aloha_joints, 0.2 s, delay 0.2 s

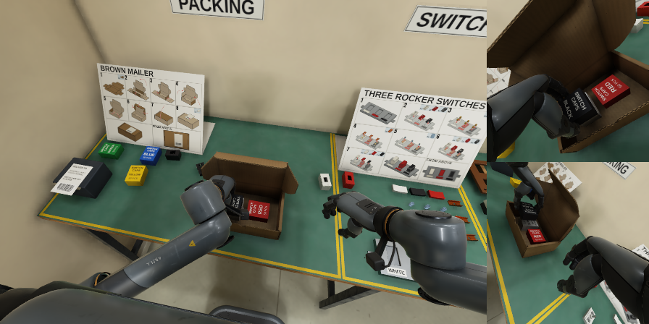R joints 37 98 -85 144 0 -27 76, 386 -177 981, 5 6 -100, 83 55 7, 33, tips 17 22 124, 26 71 124, 6 71 125, -15 72 121. L joints -5 31 -44 126 -10 -77 52, 429 118 914, 0 1 -100, -100 1 0, 50, tips 16 -12 124, 26 -78 125, 6 -79 125, -13 -42 56. Torso joints 766. Base. Head 10 52. Camera 124 13 1514, 61 11 -79, 17 -98 0
[-0.084, 0.549, -0.766, 2.204, -0.177, -1.335, 0.905, 0.52, 0.016, -0.012, 0.124, 0.026, -0.078, 0.125, 0.006, -0.079, 0.125, -0.013, -0.042, 0.056, 0.647, 1.717, -1.492, 2.513, 0.008, -0.475, 1.318, 0.34, 0.017, 0.022, 0.124, 0.026, 0.071, 0.124, 0.006, 0.071, 0.125, -0.015, 0.072, 0.121, 0.766, 0.000, 0.000, 0.000, 0.175, 0.907]

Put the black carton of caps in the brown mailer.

[-0.055, 0.521, -0.773, 2.060, -0.178, -1.230, 0.918, 0.36, 0.017, -0.023, 0.123, 0.025, -0.072, 0.124, 0.006, -0.073, 0.124, -0.013, -0.042, 0.057, 0.647, 1.718, -1.492, 2.513, 0.007, -0.475, 1.319, 0.34, 0.016, 0.022, 0.123, 0.025, 0.072, 0.125, 0.006, 0.071, 0.125, -0.015, 0.072, 0.121, 0.766, 0.000, 0.000, 0.000, 0.175, 0.906]
